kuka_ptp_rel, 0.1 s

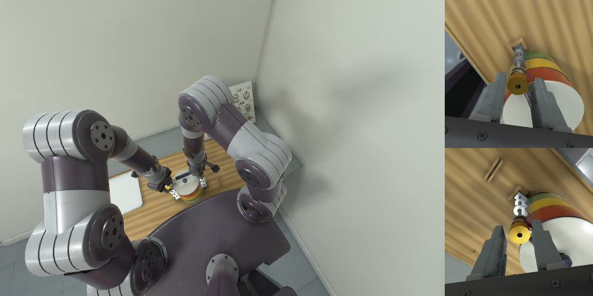R joints -25 15 37 116 -1 12 -21, 314 -70 199, 1 0 -100, -74 67 -1, 34. L joints -19 21 26 123 3 9 -115, 320 96 200, -1 -1 -100, 74 -67 0, 35. Torso joints 833. Base. Camera 3 -31 895, 47 -24 -85, -45 -89 0

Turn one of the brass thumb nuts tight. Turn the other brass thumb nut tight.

R: PTP_REL {A1 0.01, A2 0.05, A3 0.00, A4 -0.02, A5 0.04, A6 -0.04, A7 -11.11}
R: GRIP(39.5)
L: PTP_REL {A1 -0.20, A2 0.34, A3 -0.41, A4 0.21, A5 -1.23, A6 -0.13, A7 12.47}
L: GRIP(39.7)
